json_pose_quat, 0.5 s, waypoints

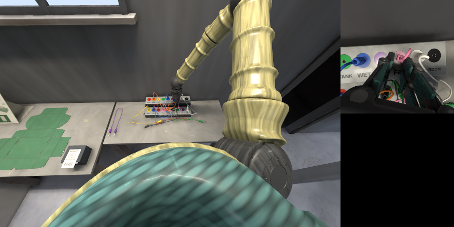R 671 -431 108, 20 -19 -96, -75 -66 -3, 23. Base. Head -30 54. Camera 114 -38 835, 50 -29 -81, -51 -86 0
{"arm": {"position": [0.671, -0.431, 0.108], "rotation": [0.043, 0.900, -0.413, 0.131], "gripper": 0.023}, "base": [0.000, 0.000, 0.000], "head": [-0.532, 0.950]}

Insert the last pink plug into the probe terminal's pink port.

{"arm": {"position": [0.657, -0.416, 0.112], "rotation": [0.040, 0.901, -0.412, 0.129]}, "head": [-0.529, 0.948]}
